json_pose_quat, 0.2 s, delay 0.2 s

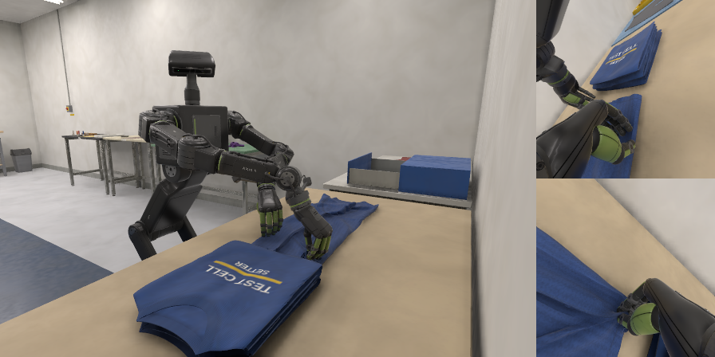R 684 -214 822, -18 -1 -98, 98 7 -18, 0, tips 16 41 124, 23 52 126, 3 50 125, -13 47 121, -28 49 110. L 485 -154 824, 5 -7 -100, -64 76 -9, 14, tips 15 -33 124, 21 -61 125, 4 -62 125, -12 -62 122, -27 -64 109. Base. Camera 1008 -949 1202, -53 82 -21, 84 54 0
{"right": {"position": [0.684, -0.214, 0.822], "rotation": [0.062, -0.678, -0.730, 0.064], "gripper": 0.000, "thumb": [0.016, 0.041, 0.124], "index": [0.023, 0.052, 0.126], "middle": [0.003, 0.050, 0.125], "ring": [-0.013, 0.047, 0.121], "little": [-0.028, 0.049, 0.110]}, "left": {"position": [0.485, -0.154, 0.824], "rotation": [0.014, -0.341, 0.939, -0.041], "gripper": 0.014, "thumb": [0.015, -0.033, 0.124], "index": [0.021, -0.061, 0.125], "middle": [0.004, -0.062, 0.125], "ring": [-0.012, -0.062, 0.122], "little": [-0.027, -0.064, 0.109]}, "base": [0.000, 0.000, 0.000]}

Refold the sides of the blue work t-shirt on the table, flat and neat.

{"right": {"position": [0.683, -0.213, 0.820], "rotation": [0.062, -0.678, -0.730, 0.065], "thumb": [0.019, 0.074, 0.107], "index": [0.019, 0.031, 0.116], "middle": [0.005, 0.041, 0.120], "ring": [-0.013, 0.047, 0.122]}, "left": {"position": [0.485, -0.154, 0.819], "ring": [-0.013, -0.062, 0.122]}}
